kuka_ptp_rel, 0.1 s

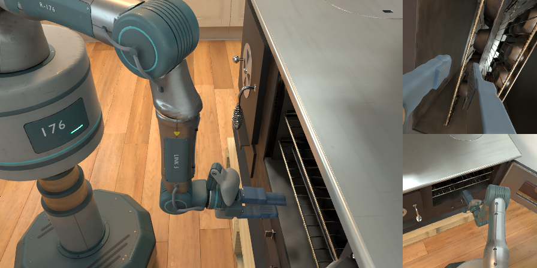R joints -14 88 95 -31 -84 88, 615 276 107, 70 70 -16, 12 12 99, 32. Torso joints 213. Camera 822 -222 760, -51 55 -66, 73 68 0

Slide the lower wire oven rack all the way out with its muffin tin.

PTP_REL {A1 -0.74, A2 0.32, A3 -2.03, A4 0.60, A5 1.50, A6 0.84}
